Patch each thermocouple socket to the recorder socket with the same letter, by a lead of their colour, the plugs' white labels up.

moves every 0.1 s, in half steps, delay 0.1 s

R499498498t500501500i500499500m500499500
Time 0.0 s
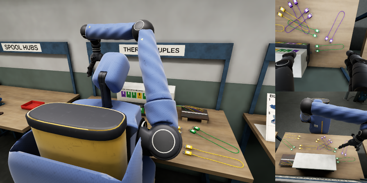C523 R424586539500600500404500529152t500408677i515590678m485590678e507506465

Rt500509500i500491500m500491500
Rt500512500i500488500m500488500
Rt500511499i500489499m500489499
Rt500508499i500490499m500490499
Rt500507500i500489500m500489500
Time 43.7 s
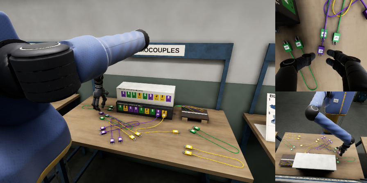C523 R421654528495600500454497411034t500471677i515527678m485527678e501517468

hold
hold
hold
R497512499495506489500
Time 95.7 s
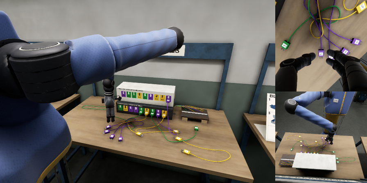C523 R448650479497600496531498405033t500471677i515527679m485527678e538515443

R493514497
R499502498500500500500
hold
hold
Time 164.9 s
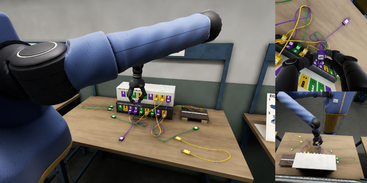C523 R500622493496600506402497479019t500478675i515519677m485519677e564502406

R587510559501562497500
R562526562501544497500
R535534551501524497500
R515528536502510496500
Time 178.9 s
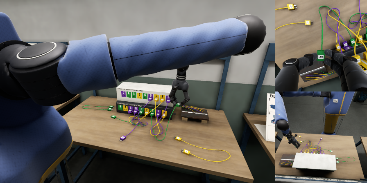C523 R566623482501600506424497565019t500478676i515519678m485520677e578508373

R384484537501474502500e479482561
R383482538501474502500e477484562
R381482536501476502500e474488567
R385486538501478502500e472490568
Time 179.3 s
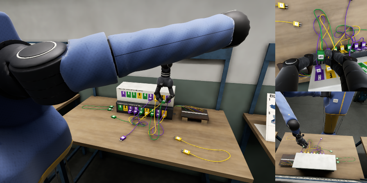C523 R542620490500600506413497549019t500478676i515519678m485520677e573504386

R386490543501480502500e466490574
R394502554501480502500
R407516562500484500500
R437532563498490501500
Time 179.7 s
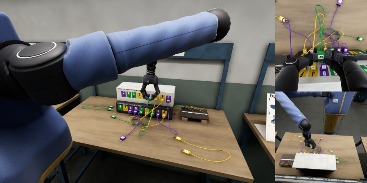C523 R519619500498600506406496535019t500478676i515519678m485520677e566501402

R466540560
R492534545
R501522526503500501500
R501508509e496504508
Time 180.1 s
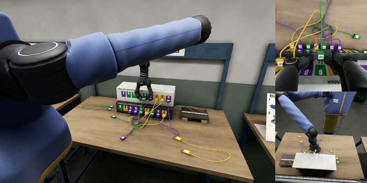C523 R510627512498600504405497531019t500478676i515519678m485520677e558505417

R498500501e498502504
hold
hold
hold
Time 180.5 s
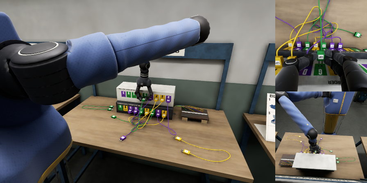C523 R511628514498600505405496531019t500478676i515519678m485520677e558505418

R499496498
hold
R499496498
R499496498
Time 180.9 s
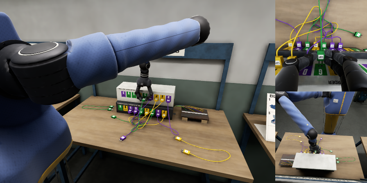C523 R511628514498600505405496531019t500478676i515519678m485520677e558505418

hold
hold
hold
hold
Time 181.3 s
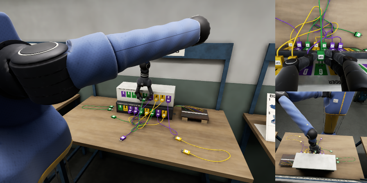C523 R511628514498600505405496531019t500478676i515519678m485520677e558505418

R498496501
R499496506502500499500
R498496508
R498496508
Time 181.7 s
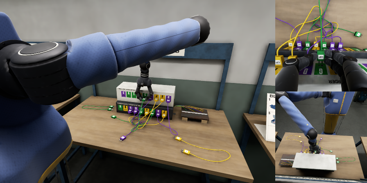C523 R511628514498600506405496531019t500478676i515519678m485520677e558505418

R501498509502500499500
R501498509
R502496510
R502496510502498499500t500517493i500486494m500487495
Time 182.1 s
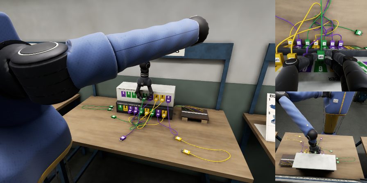C523 R512628517498600507405496531019t500478676i515519678m485520677e557505419

R499496506t500506498i500495498m500495498
R497498499t500499500i500501500m500501500
R495498496508494497500t500498500i500502500m500502500
R494500495514488493500t500498500
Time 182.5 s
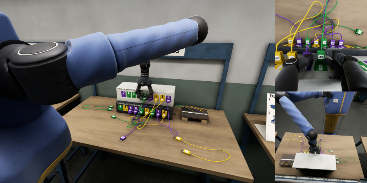C523 R512628517499600507405497530020t500478676i515521678m485521678e557505419

R493504490521482488500
R492508488527476483500e524504464
R491510487529474482500t500498500
R494510487526476485500t500497501i500499500m500497501
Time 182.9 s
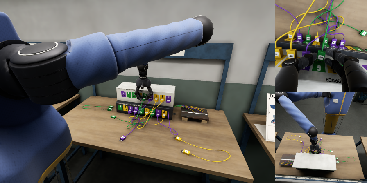C523 R511629517505598521402501518023t500477676i515523678m485522677e560505414

R497508492516486491500t500498501m500496501
Rt500498501
Rt500509497i500491497m500493497
Rt500520492i500482493m500485493
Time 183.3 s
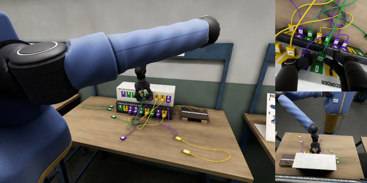C523 R511630516510594534401507508022t500477676i515523678m485519679e564506409

Rt500529486i500475490m500479489
Rt500527487i500478491m500479490
R498498497t500527487i500479491m500478490
hold
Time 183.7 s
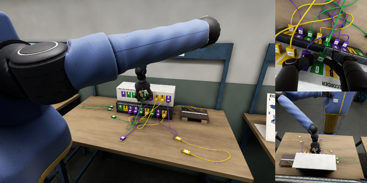C523 R511630516509594533401507508016t500480674i515518676m485518677e564507408

hold
R503492498491490501500i500479492
R507488500485480503500
R507490503488484504500
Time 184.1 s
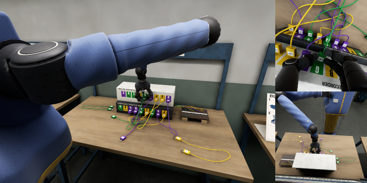C523 R511630516508595532400507505015t500480674i515518676m485518677e564506408

R506494508496490501500
R505496514500494500500
R505496518500496500500
R505496518
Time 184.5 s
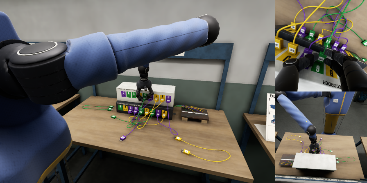C523 R513629516504596526400505495015t500481674i515519677m485519677e563505409

R506496520
R505496518
hold
hold
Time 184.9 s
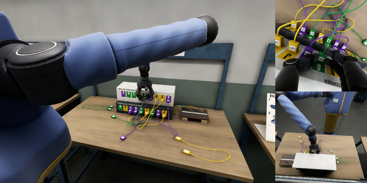C523 R513629518503597525400505494015t500482674i515519677m485519677e562506411

hold
hold
R501496504t500523489i500479492m500478491
R497496499t500511496i500489497m500488496e504498492
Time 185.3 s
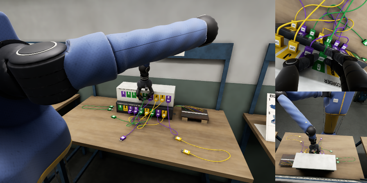C523 R513629518503597525400505494015t500482674i515519677m485519677e562506411

Rt500498501i500501500m500500499e501496497
R496496501t500493502i500505501m500505500
R496490501t500493502i500506501
R497482499t500489503i500508502m500507501
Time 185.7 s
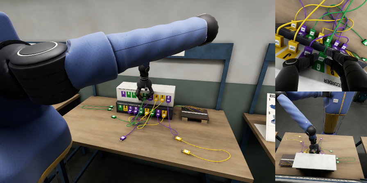C523 R513629518503597526400505494018t500480675i515520677m485521677e562504410

R495478486500498500500t500489503i500508501m500505501
R490476465500494500500t500490502i500504500m500503500
R488472438498490501500t500491502i500500499
R491470416496484501500t500493501i500498500e528490442
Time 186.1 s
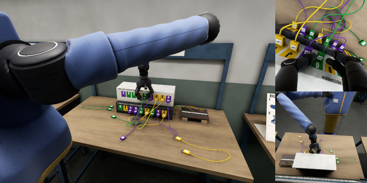C523 R512626515503596526400505492034t500472677i515529678m485527678e564503408

R502474401493480500500t500499500e534488426
R515480395491476501500t500504499e537496413
R534494394491474501500t500505499e539512405
R551506399490474500500t500504499e540520399
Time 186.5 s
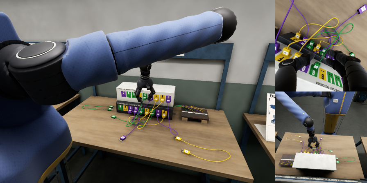C523 R512621495499597523402504479037t500467678i515527678m485527678e571501392

R567520410490472500500e533522407
R575526419490470500500e527524413
R580532425490472500500e521528425
R582532429491472497500e521540425
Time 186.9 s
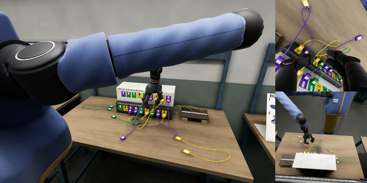C523 R526625476495599516409502459034t500471677i515527678m485527678e578505372

R584534427491472497500e517546430
R581536427491472497500e513540435
R580536430492474496500
R580538430492474496500
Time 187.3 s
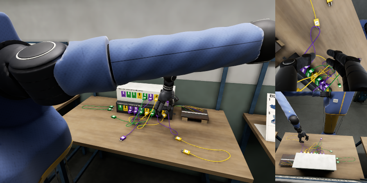C523 R543633461493599509419499441033t500471677i515527678m485527678e581513356

R579544431492476496500
R574550434492480496500
R558554447495484496500
R540556463497488495500
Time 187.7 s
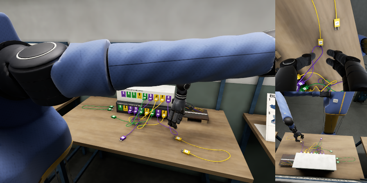C523 R562644445494600502432497427033t500471677i515527678m485527678e583520343

R521548478
R507532493501498497500
R499514498
hold
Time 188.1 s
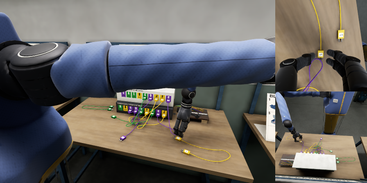C523 R567653441495600500435497424033t500471677i515527678m485527678e583522343

hold
hold
hold
hold
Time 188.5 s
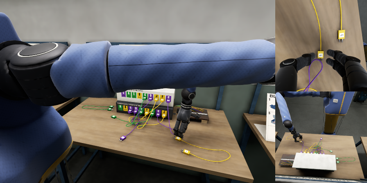C523 R566654441496600501435498424033t500471677i515527678m485527678e583522343

R496496501
hold
hold
hold
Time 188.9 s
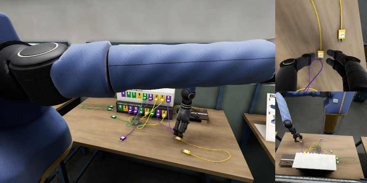C523 R566654441496600501435498424033t500471677i515527678m485527678e583522343

R494504502500498500500
R489512505
R485520506500496500500e500518517
R485524506500496500500e501530512
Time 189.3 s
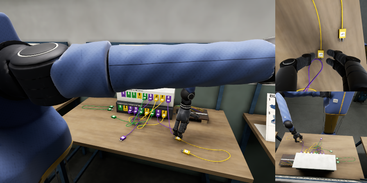C523 R565655442496600501436498423033t500471677i515527678m485527678e583522345

R488528504
R491530504500498500500
R494526502
R496522501t500504500i500495500m500497501
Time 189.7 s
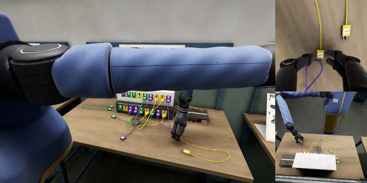C523 R563662443495600500437497422033t500471677i515527678m485527678e583527348

R499514498t500505500i500494500m500491501
R499506498t500505500i500494500m500495500
R498506497t500505500i500495499m500494499
Rt500505500i500496500
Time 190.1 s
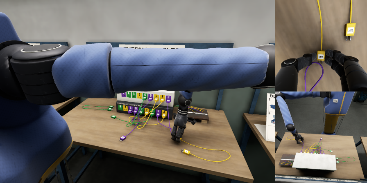C523 R563665443496600500438498422025t500474677i515522678m485522679e583528349

Rt500502500m500497500
Rt500511496i500492497m500492497
Rt500522490i500483493m500484493
Rt500528487i500479491m500480491
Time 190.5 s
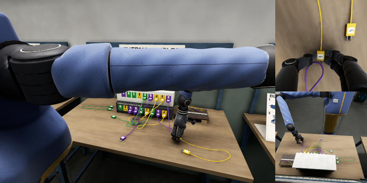C523 R563665444496600501438498422022t500476677i515520678m485519678e583528349

Rt500526488i500481492m500481492
Rt500527488i500479492m500480492
R497502492i500479491m500479491
R501498484t500528487
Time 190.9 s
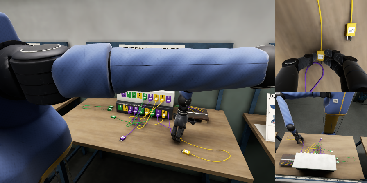C523 R563665444496600500438498422019t500477675i515519677m485518677e583528349

R507494475
R513492469
R514488468
R508478477
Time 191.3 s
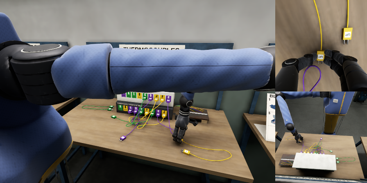C523 R565665440496600500438497422018t500478675i515519677m485518677e583528345

R500464493
R493440500500504500500
R485418503500508500500
R469398512500514500500e499476491
